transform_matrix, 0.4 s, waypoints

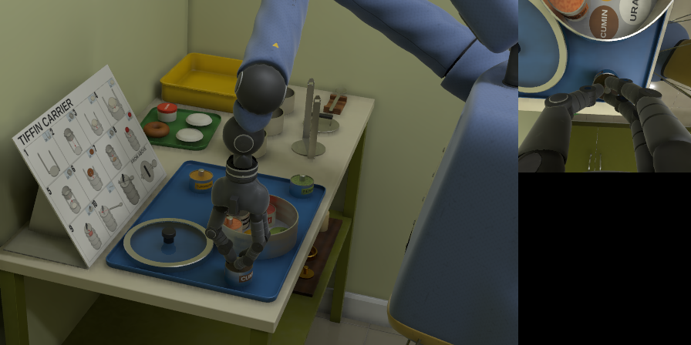R 474 182 63, 0 -1 -100, -97 -25 0, 0, tips 0 -13 177, 15 9 178, -15 9 179. Camera -228 1413 1011, 42 -77 -47, -86 -50 6
matrix: 0.250 -0.968 -0.002 0.474 -0.968 -0.250 -0.008 0.182 0.007 0.004 -1.000 0.063; gripper: 0.000; thumb: 0.000 -0.013 0.177; index: 0.015 0.009 0.178; middle: -0.015 0.009 0.179

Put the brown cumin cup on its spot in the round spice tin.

matrix: 0.249 -0.968 -0.002 0.474 -0.968 -0.249 -0.009 0.182 0.008 0.004 -1.000 0.068; thumb: 0.000 -0.008 0.176; index: 0.015 0.007 0.178; middle: -0.015 0.006 0.177
